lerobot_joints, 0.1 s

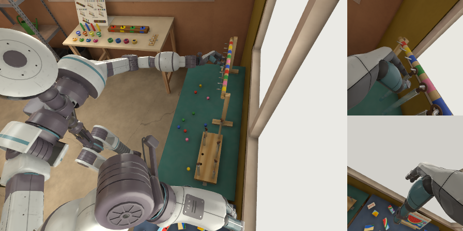R joints 112 49 -66 95 -105 96 -138, 710 -264 745, 0 0 -100, 100 0 0, 119, tips 21 -14 152, 30 130 154, 6 130 155. L joints 3 55 9 87 1 -29 136, 683 780 285, 93 -12 -34, -13 -99 1, 6, tips 22 -38 153, 24 -74 155, 9 -56 79. Torso joints 560. Base. Camera 717 -313 1253, -24 50 -83, 96 26 -13
{"right_j1.pos": 112.1, "right_j2.pos": 49.2, "right_j3.pos": -66.2, "right_j4.pos": 95.0, "right_j5.pos": -105.0, "right_j6.pos": 96.2, "right_j7.pos": -138.4, "right_grip.pos": 100, "right_thumb_x.pos": 21.3, "right_thumb_y.pos": -13.6, "right_thumb_z.pos": 151.9, "right_index_x.pos": 30.0, "right_index_y.pos": 129.6, "right_index_z.pos": 153.6, "right_middle_x.pos": 5.7, "right_middle_y.pos": 130.3, "right_middle_z.pos": 154.5, "left_j1.pos": 3.2, "left_j2.pos": 55.1, "left_j3.pos": 9.0, "left_j4.pos": 87.3, "left_j5.pos": 1.1, "left_j6.pos": -28.7, "left_j7.pos": 136.0, "left_grip.pos": 5, "left_thumb_x.pos": 22.5, "left_thumb_y.pos": -38.5, "left_thumb_z.pos": 152.8, "left_index_x.pos": 24.4, "left_index_y.pos": -74.3, "left_index_z.pos": 155.2, "left_middle_x.pos": 8.9, "left_middle_y.pos": -55.5, "left_middle_z.pos": 78.6, "t1.pos": 559.7, "forward.pos": 0.0, "left.pos": 0.0, "turn_left.pos": 0.0}

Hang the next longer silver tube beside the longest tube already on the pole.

{"right_j1.pos": 112.1, "right_j2.pos": 49.2, "right_j3.pos": -66.2, "right_j4.pos": 95.0, "right_j5.pos": -105.0, "right_j6.pos": 96.2, "right_j7.pos": -138.3, "right_grip.pos": 100, "right_thumb_x.pos": 21.2, "right_thumb_y.pos": -13.5, "right_thumb_z.pos": 151.9, "right_index_x.pos": 30.0, "right_index_y.pos": 129.5, "right_index_z.pos": 153.6, "right_middle_x.pos": 5.7, "right_middle_y.pos": 130.2, "right_middle_z.pos": 154.5, "left_j1.pos": 1.8, "left_j2.pos": 55.2, "left_j3.pos": 10.2, "left_j4.pos": 88.4, "left_j5.pos": 1.3, "left_j6.pos": -28.9, "left_j7.pos": 136.1, "left_grip.pos": 15, "left_thumb_x.pos": 21.5, "left_thumb_y.pos": -30.7, "left_thumb_z.pos": 152.9, "left_index_x.pos": 22.4, "left_index_y.pos": -84.0, "left_index_z.pos": 154.2, "left_middle_x.pos": 8.9, "left_middle_y.pos": -55.0, "left_middle_z.pos": 84.2, "t1.pos": 559.7, "forward.pos": 0.0, "left.pos": 0.1, "turn_left.pos": 0.0}
